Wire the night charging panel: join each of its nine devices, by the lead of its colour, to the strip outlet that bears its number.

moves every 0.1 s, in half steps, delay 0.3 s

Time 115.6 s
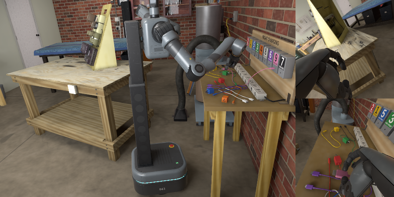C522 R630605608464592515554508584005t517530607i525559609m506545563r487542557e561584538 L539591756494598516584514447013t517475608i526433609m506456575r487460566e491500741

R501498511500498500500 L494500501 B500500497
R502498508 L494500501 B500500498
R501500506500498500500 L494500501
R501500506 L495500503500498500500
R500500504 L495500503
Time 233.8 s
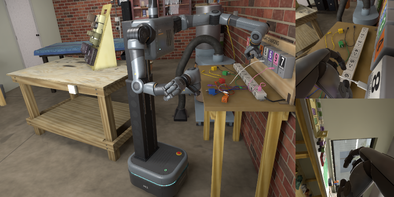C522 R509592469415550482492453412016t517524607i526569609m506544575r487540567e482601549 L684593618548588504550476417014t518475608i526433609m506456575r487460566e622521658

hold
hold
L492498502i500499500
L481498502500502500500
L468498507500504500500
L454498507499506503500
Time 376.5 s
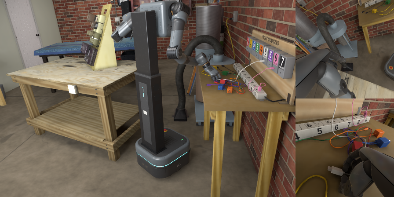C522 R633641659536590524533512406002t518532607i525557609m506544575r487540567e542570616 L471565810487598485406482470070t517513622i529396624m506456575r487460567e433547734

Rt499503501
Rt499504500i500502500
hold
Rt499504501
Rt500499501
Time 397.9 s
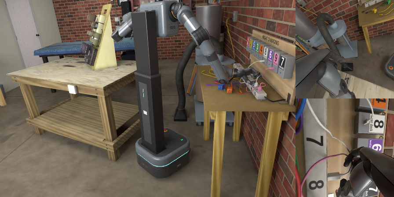C522 R674619581550541424583452529018t517524608i526572609m506544575r487540567e579542584 L471565810486598485406482470070t517513622i529396624m506456575r487460567e433547734

R485478525
R489484519
R492490511
R495496504e504494498
hold
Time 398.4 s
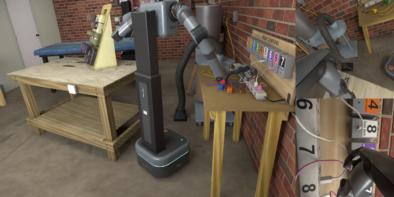C522 R671614586550541424583452529016t517524608i526569609m506544575r487540567e577539582 L471565810486598485406482470070t517513622i529396624m506456575r487460567e433547734

hold
R500500500
hold
R494496501t501502499i500497499r500500499
R487490504t500501500i500499500r500499500
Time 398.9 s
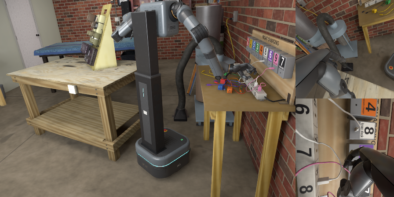C522 R670613587550541424583452529016t517524608i526569609m506544575r487540567e577538582 L471565810486598485406482470070t517513622i529396624m506456575r487460567e433547734

R481484511503498501500t501503499i500496499m500500499r500500499
R476480520507498501500t500499500i500501500m500500501r500500501
R474480537512498503500
R475482554515496504500m500500501
R485488574520494504500
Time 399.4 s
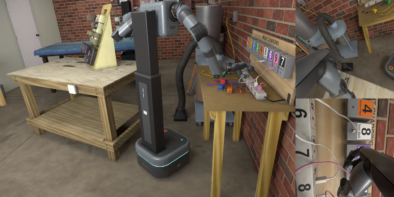C522 R667611589551543425583452529013t518526607i526566608m506544574r487540566e575536580 L471565810486598485406482470070t517513622i529396624m506456575r487460567e433547734

R494496589525492506500e504506503
R503504598529492508500e509518509
R508506603529494508500e510530515
R509506607529494508500e510538522
R508506607529494510500e511538523
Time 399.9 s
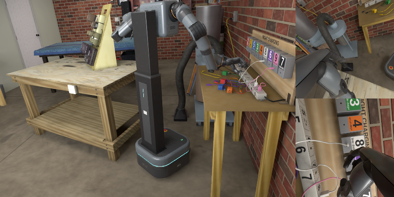C522 R662608608552558437584451524015t518525607i526568609m506544575r487540567e573534579 L471565810486598485406482470070t517513622i529396624m506456575r487460567e433547734

R507508606529494510500e513540527
R508506605529496510500e515542531
R508506605530496512500e517544536
R509506607530496512500e517546540
R508508605528498513500e518546547
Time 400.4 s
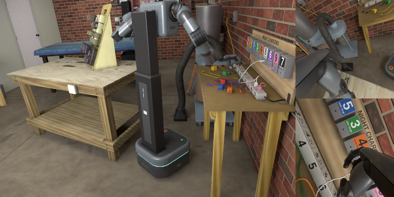C522 R665611641548578460588454514015t518525607i526568609m506544575r487540567e577546587 L471565810486598485406482470070t517513622i529396624m506456575r487460567e433547734

R510508604528498513500e520544550
R508508605528498513500e522544554
R508508605529500515500e522542558
R510506604528502516500e523538562
R510508604528502516500e523534567
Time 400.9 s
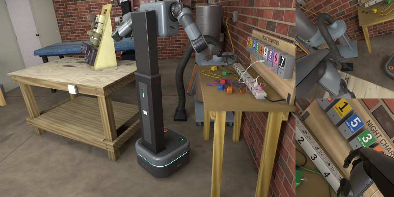C522 R667613667539590482592461505015t518525607i526568609m506544575r487540567e581556597 L471565810486598485406482470070t517513622i529396624m506456575r487460567e433547734

R510508604528502516500e522532569
R509508607528502516500e521528572
R508508605526502516500e522524574
R510508604527502518500e521518576
R510508604527504518500e520514579
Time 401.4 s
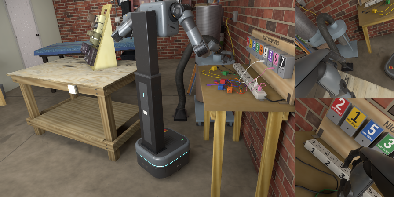C522 R669616697525597506597475495015t518525607i526568609m506544575r487540567e587567615 L471565810486598485406482470070t517513622i529396624m506456575r487460567e433547734

R510510604524504517500e521508581
R510514599522504518500
R513516591522504518500
R514522575519504515500
R515530559514504511500
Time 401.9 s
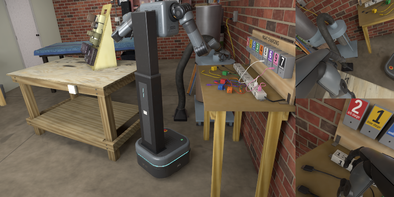C522 R671619729507595530599496488015t518525607i526568609m506544575r487540567e594571641 L471565810486598485406482470070t517513622i529396624m506456575r487460567e433547734

R515532540508502507500
R513530523504502505500
R511524508504502503500
R507516501
R504508498
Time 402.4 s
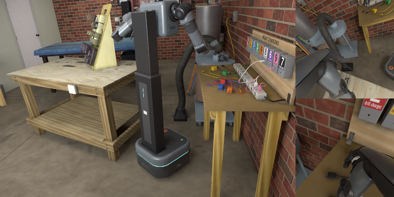C522 R674626744499592540599507486015t518525607i526568609m506544575r487540567e597570654 L471565810486598485406482470070t517513622i529396624m506456575r487460567e433547734

hold
hold
hold
R503506501
R504514503500498500500
R506526508
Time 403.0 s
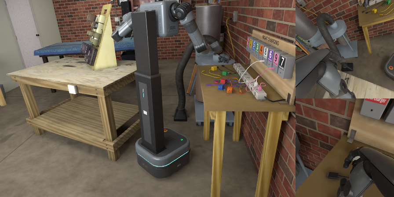C522 R675629745498591541598509485015t518525607i526568609m506544575r487540567e598569657 L471565810486598485406482470070t517513622i529396624m506456575r487460567e433547734

R510536511502498499500
R509536509
R505532506
R502524504
R500518500
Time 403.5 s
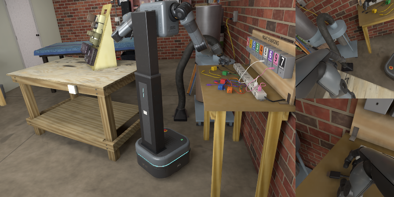C522 R677636747498591542599508486015t518525607i526568609m506544575r487540567e599568660 L471565810486598485406482470070t517513622i529396624m506456575r487460567e433547734

R501510497
R502506499
R500504500
Ri500500501
Rt499500501
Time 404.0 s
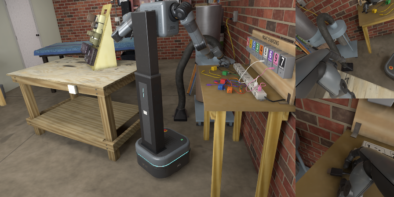C522 R677641747498591542599508486015t518525607i526568608m506544575r487540567e599567664 L471565810486598485406482470070t517513622i529396624m506456575r487460567e433547734

hold
Rt500502501i500498501
R499506498t500504500i500495500
Rt500504500
Ri500495500
Ri500495500
Rt499502500
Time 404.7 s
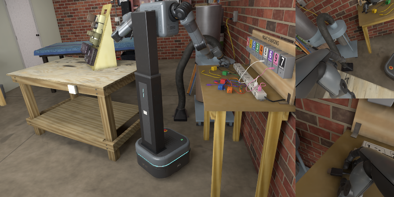C522 R677641747498591542599508486011t518527607i526565609m506544575r487540567e599567665 L471565810486598485406482470070t517513622i529396624m506456575r487460567e433547734

Rt499503501i499495500
Rt499503501i499495500
Rt499503501
Rt500501500i500499499r500500499
Rt500506498i499495497m500500497r500500497
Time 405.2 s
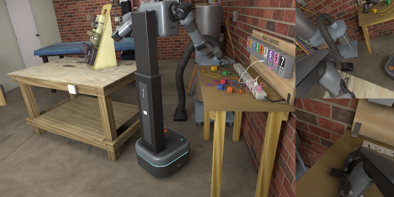C522 R677641747498591542599508486004t518530607i525557609m506544575r487540567e599567665 L471565810487598485406482470070t517513622i529396624m506456575r487460567e433547734

Rt501510496i499491494
Rt501511496i499489494m500500497r500500497
R502506499t501511496m500500497r500500497
R502506499t501509497m500500497r500500497
Ri499492496m500500497r500500497
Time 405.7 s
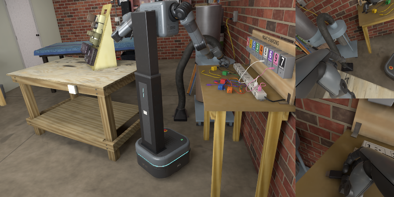C522 R677641747498591542599508486000t518535605i524552606m506544573r487540565e599567665 L471565810486598485406482470070t517513622i529396624m506456575r487460567e433547734

R501508497t501509497m500500497r500500497
Rt501510497i499491496m500500497
R501510497m500500497r500501497
hold
Rt502511496i499491495m500500497
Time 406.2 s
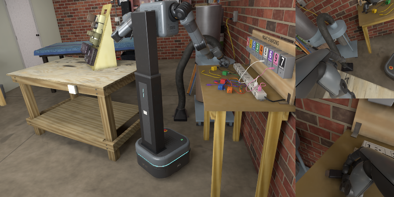C522 R677641747498591542599508486000t517536606i524550607m506544568r487540560e599567665 L471565810487598485406483470070t517513622i529396624m506456575r487460567e433547734

Rr500501499
hold
hold
R501508497
R501506497
R501498497
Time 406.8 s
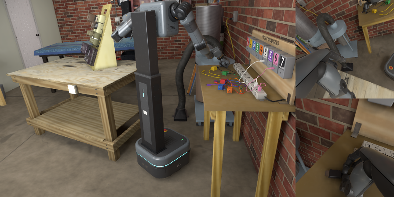C522 R677641747499591542599508486000t517536606i524550607m506544564r487542557e599567665 L471565810487598485406483470070t517513622i529396624m506456575r487460567e433547734

R499486498502498499500
R497470499502498495500t501510496m500501499r500501499e502506472
R494456501503498492500t501506498i500494497
R489446501505496487500t501505498i500495497
R489438501506494484500
R487438495504496480500t501506498i499494497
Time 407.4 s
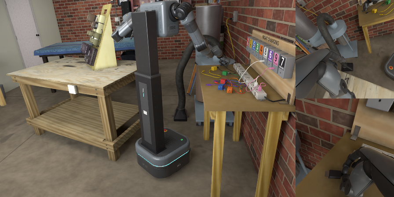C522 R677637747500590543599506487000t517537607i524550608m506545564r486543557e599568662 L471565810486598485406482470070t517513622i529396624m506456575r487460567e433547734

R484440485503496479500t501507497i499493496
R482450467501496475500t502509496i500492495
R480458450499498474500t502511495i499491494
R475470430494502474500t502512494i499489493e470508428
R474480415489508477500t502513494i499488492e466504425
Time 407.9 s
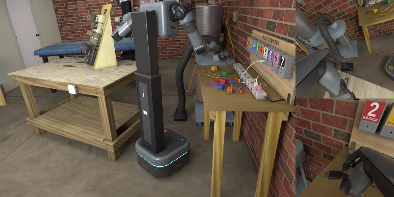C522 R674620745514588546599489491000t517536608i524550609m506545563r486543556e595571651 L471565810486598485406482470070t517513622i529396624m506456575r487460567e433547734

R474488406484510481500e463502429
R474490401481514485500e461498432
R475490397478516491500i499488491e463494438
R476490396476518496500e465492446
R477490398474520497500e468492451
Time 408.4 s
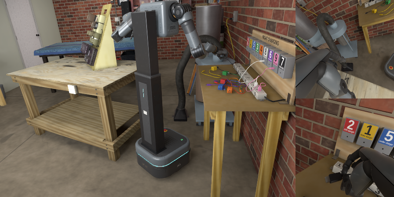C522 R668613723535587536594467489000t515538607i524549609m506545563r486543556e586573632 L471565810486598485406482470070t517513622i529396624m506456575r487460567e433547734

R475490399474520497500t504512494
R477490398475520499500
R477490398475520499500
R476492396474520497500
R476492396474520497500e474480459
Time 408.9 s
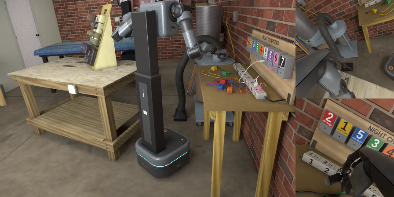C522 R661610695543590510590460481000t515538607i524549609m506545563r486543556e577571617 L471565810486598485406482470070t517513622i529396624m506456575r487460567e433547734

R477490398473522500500e476478460
R477490398473520500500e474478464
R479492397475520499500e472478465
R479492397474520497500e473476467
R478490400474520497500e474474468
